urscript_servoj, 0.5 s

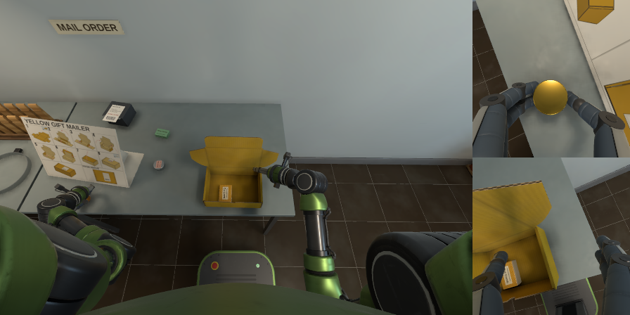R joints 0 -19 124 41 -71 96, 451 -149 173, 44 1 -90, -26 -96 -14, 126, tips 0 -75 145, 12 74 147, -12 74 147. L joints 63 14 65 48 -62 59, 405 692 28, 25 43 -87, 87 -50 0, 35, tips 0 26 144, 12 -25 146, -12 -27 146. Torso joints 715. Base. Head 0 60. Camera 99 2 924, 50 0 -87, 0 -100 0
servoj([-0.0006, -0.3320, 2.1676, 0.7233, -1.2370, 1.6780]) # right
rq_move(0) # right
set_thumb([0.000, -0.075, 0.145]) # right
set_index([0.012, 0.074, 0.147]) # right
set_middle([-0.012, 0.074, 0.147]) # right
servoj([1.1019, 0.2497, 1.1326, 0.8454, -1.0883, 1.0239]) # left
rq_move(184) # left
set_thumb([0.000, 0.026, 0.144]) # left
set_index([0.012, -0.025, 0.146]) # left
set_middle([-0.012, -0.027, 0.146]) # left
set_torso([0.715])
set_base([0.000, 0.000, 0.0000])
set_head([-0.0017, 1.0476])

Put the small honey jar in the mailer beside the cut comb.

servoj([0.0003, -0.3320, 2.1674, 0.7240, -1.2374, 1.6772]) # right
set_index([0.012, 0.074, 0.146]) # right
set_middle([-0.012, 0.074, 0.146]) # right
servoj([1.0362, 0.1076, 1.4753, 0.7787, -1.1962, 1.1530]) # left
rq_move(214) # left
set_thumb([0.000, 0.015, 0.141]) # left
set_index([0.012, -0.016, 0.144]) # left
set_middle([-0.012, -0.017, 0.144]) # left
set_base([0.000, 0.000, 0.0004])
